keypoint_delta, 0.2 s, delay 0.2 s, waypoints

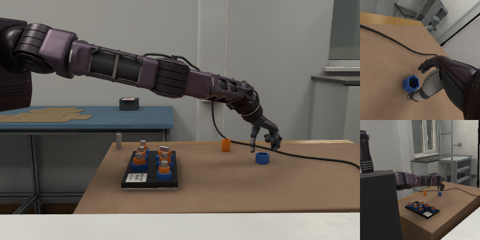R 264 273 972, 0 100 1, 96 0 29, 61, tips 13 3 105, 20 76 106, 5 76 105, -8 34 55, -18 33 50. Base. Camera 321, 0 19 98, 100 -1 0

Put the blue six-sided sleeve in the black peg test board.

R500520500511500503489500497t500505500i500493500m500491500r500500499l500500500 B500500500
